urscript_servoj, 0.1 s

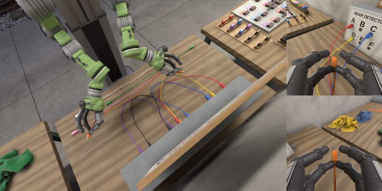R joints -7 -22 77 57 102 91 -66, 607 -321 152, 54 -69 -48, -76 -64 7, 20, tips 18 -18 146, 18 18 146, -18 10 145, -18 -8 144. L joints -24 -12 68 58 90 107 -64, 608 187 153, 57 65 -50, 75 -67 0, 20, tips 18 18 147, 18 -18 147, -18 -9 144, -18 9 144. Torso joints 677. Base. Camera 875 -154 710, -40 19 -90, 59 80 -10
servoj([-0.1303, -0.3769, 1.3426, 0.9914, 1.7767, 1.5912, -1.1548]) # right
rq_move(215) # right
set_thumb([0.018, -0.018, 0.146]) # right
set_index([0.018, 0.018, 0.146]) # right
set_middle([-0.018, 0.010, 0.145]) # right
set_ring([-0.018, -0.008, 0.144]) # right
servoj([-0.4234, -0.2022, 1.1913, 1.0097, 1.5733, 1.8735, -1.1175]) # left
rq_move(214) # left
set_thumb([0.018, 0.018, 0.147]) # left
set_index([0.018, -0.018, 0.147]) # left
set_middle([-0.018, -0.009, 0.144]) # left
set_ring([-0.018, 0.009, 0.144]) # left
set_torso([0.677])
set_base([0.000, 0.000, 0.0000])

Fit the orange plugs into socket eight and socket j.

servoj([-0.1060, -0.4139, 1.3674, 1.0041, 1.9511, 1.4239, -1.2314]) # right
rq_move(214) # right
set_index([0.018, 0.018, 0.147]) # right
set_middle([-0.018, -0.007, 0.136]) # right
set_ring([-0.018, 0.009, 0.135]) # right
servoj([-0.4636, -0.1771, 1.1520, 1.0368, 1.7048, 1.7400, -1.1422]) # left
set_index([0.018, -0.019, 0.147]) # left
set_middle([-0.018, 0.008, 0.136]) # left
set_ring([-0.018, -0.007, 0.136]) # left
set_torso([0.679])
